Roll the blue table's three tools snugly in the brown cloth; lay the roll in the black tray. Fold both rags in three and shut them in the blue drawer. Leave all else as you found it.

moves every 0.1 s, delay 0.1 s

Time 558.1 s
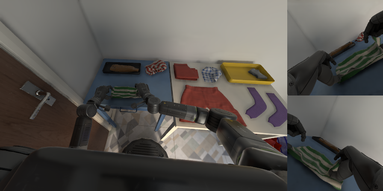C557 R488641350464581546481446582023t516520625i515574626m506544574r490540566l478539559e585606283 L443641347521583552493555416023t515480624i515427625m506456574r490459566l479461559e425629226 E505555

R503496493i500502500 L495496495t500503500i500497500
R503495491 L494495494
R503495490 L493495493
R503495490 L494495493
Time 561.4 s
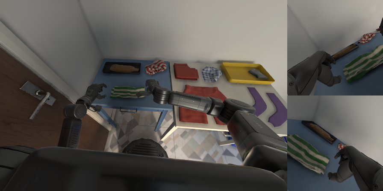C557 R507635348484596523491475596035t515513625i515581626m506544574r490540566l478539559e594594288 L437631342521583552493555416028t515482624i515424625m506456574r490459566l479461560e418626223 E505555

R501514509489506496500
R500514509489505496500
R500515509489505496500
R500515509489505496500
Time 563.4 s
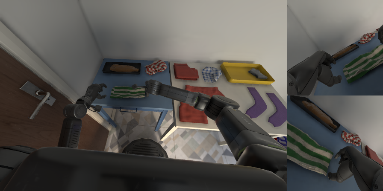C557 R507647352493600502501498600035t515513625i515581626m506544574r490540566l478539559e583595293 L437631342521583552493555416028t515482624i515424625m506456574r490459566l479461560e418626222 E505555

R498499500
R495499501
R494500500
R494499501
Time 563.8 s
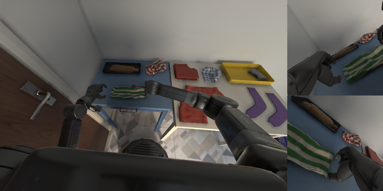C557 R506648353493600502501498600035t515513625i515581626m506544574r490540566l478539559e582595294 L437631342521583552493555416028t515482624i515424625m506456574r490459566l479461560e419626223 E505555

R495499500 L501499500
R494499500
R494499500
R494499501
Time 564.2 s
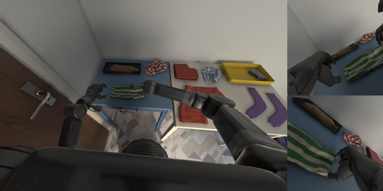C557 R503648353493600502501498600035t515513625i515581626m506544574r490540566l478539559e580595295 L437631342521583552493555416028t515482624i515424625m506456574r490459566l479461560e419626222 E505555

R495500501
R494500500
R494499500
R494499500
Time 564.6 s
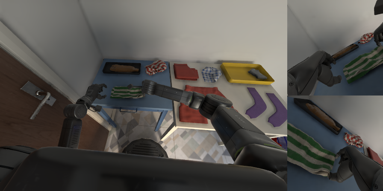C557 R501648353493600502501498600035t515513625i515581626m506544574r490540566l478539559e577595295 L437631342521583552493555416028t515482624i515424625m506456574r490459566l479461560e419626222 E505555

R495499501
R494499500
R494499500
R494499500
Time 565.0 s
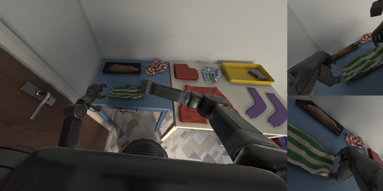C557 R498648353493600502501498600035t515513625i515581626m506544574r490540566l478539559e575596296 L437631342521583552493555416028t515482624i515424625m506456574r490459566l479461560e419627223 E505555

R495500501
R495500501
R495499501
R494499500
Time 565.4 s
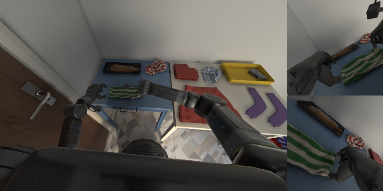C557 R496648353493600502501498600035t515513625i515581626m506544574r490540566l478539559e573596296 L437631342521583552493555416028t515482624i515424625m506456574r490459566l479461560e419627223 E505555

R494499500
R494499500
R495499500
R495499501
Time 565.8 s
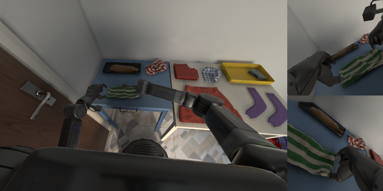C557 R493648353493600502501498600035t515513625i515581626m506544574r490540566l478539559e570596297 L437631342521583552493555416028t515482624i515424625m506456574r490459566l479461560e419627223 E505555

R495500501
R494500501
R494499500e494497504
R494499500
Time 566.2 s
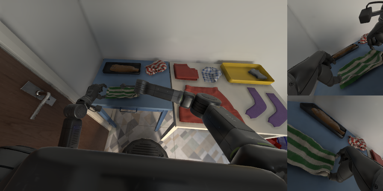C557 R491648354493600502501498600035t515513625i515581626m506544574r490540566l478539559e568596297 L437631342521583552493555416028t515482624i515424625m506456574r490459566l479461560e419626222 E505555

R495499500
R495499500
R495499500
R494499500
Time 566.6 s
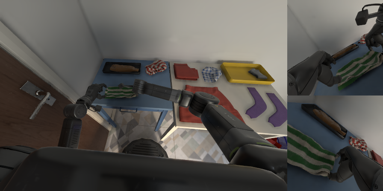C557 R488647354493600502501498600035t515513625i515581626m506544574r490540566l478539559e566595298 L437631342521583552493555416028t515482624i515424625m506456574r490459566l479461560e419627222 E505555

R494500501
R494500501
R495499500
R494499500500499500500
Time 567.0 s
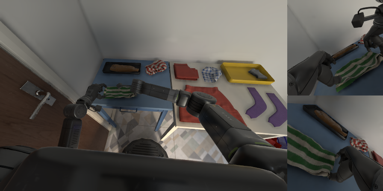C557 R486648354493600502501498600035t515513625i515581626m506544574r490540566l478539559e563595298 L437631342521583552493555416028t515482624i515424625m506456574r490459566l479461560e419627222 E505555

R495499500
hold
R499499500
hold
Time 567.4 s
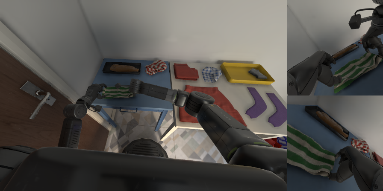C557 R484648354493600502501498600035t515513625i515581626m506544574r490540566l478539559e561595298 L437631342521583552493555416028t515482624i515424625m506456574r490459566l479461560e419627222 E505555

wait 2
R506498499 L502497500
R511497499 L503495501
R514497499 L504494502
R514497499500501500500 L504494502
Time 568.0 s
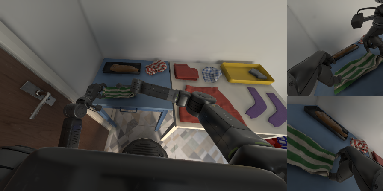C557 R486647354493600502501498600035t515513625i515581626m506544574r490540566l478539559e563595298 L438630342521583552493554416028t515482624i515424625m506456574r490459566l479461560e419627223 E505555

R514497498 L504494502
R515496499t500502500i500498500 L505494503
R517492503502500500500t500505500i500495500r500500499 L509494508500502501500
R520486507503500500500t500501500i500498500r499500500e519492501 L513493513499504501500
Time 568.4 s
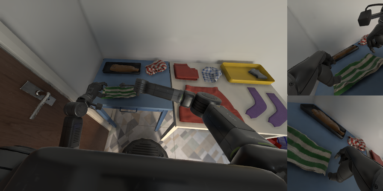C557 R492646354493600502501498600033t515514625i515580626m506544574r490540566l478539559e568595298 L439628343521583552493554416028t515482624i515424625m506456574r490459566l479461560e420627225 E505555

R522483510504500500500r499500500e520490502 L515493517498505502500
R522483510504500500500r500500501e520490501 L515494517498505502500
R523483510505501500500r501500500 L515494517498505502500
R523482509505501500500 L516493517498505502500
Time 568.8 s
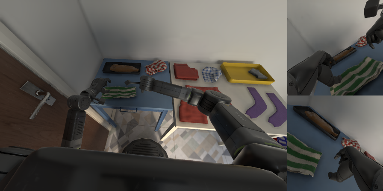C557 R500640357493599508501492600032t515514625i515579626m506544574r490540566l478539559e575592298 L444626349523584549486552416028t515482624i515424625m506456574r490459566l479461560e419628234 E505555

R522483508505501500500 L516493517498505502500
R523483509505500500500 L516493517499505502500
R522483510505500500500 L516493516499505502500
R522482509504500500500 L516493516498505501500
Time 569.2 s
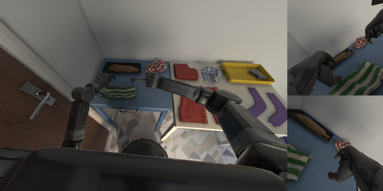C557 R508633361494599515502486599032t515514625i515579626m506544574r491540566l478539559e583590297 L450624356524586545479550416028t515482624i515424625m506456574r490459566l479461560e419628244 E505555

R522482509504501500500 L516493517498505501500
R523484510504501500500t500502500i500499500e518490497 L516494517498505502500
R523489514504501500500t500505499i500495499e515491498 L517496518499506503500
R522495519503501499500t500502500i500499500e511492499 L519498519499506503500
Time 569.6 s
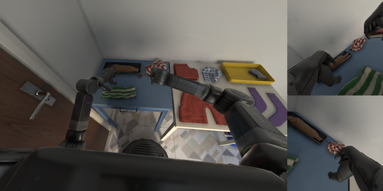C557 R517627366494598520503480598031t515515625i515578626m506544574r491540566l479539559e589587295 L456622363525588541472547416028t515482624i515424625m506456574r490459566l479461560e419627255 E505555

R522498522503501499500 L521500520499506502500
R523499523503501498500 L522499520499506502500
R524498522503501498500 L521500520499506503500
R523498522503502499500 L521500520499506503500
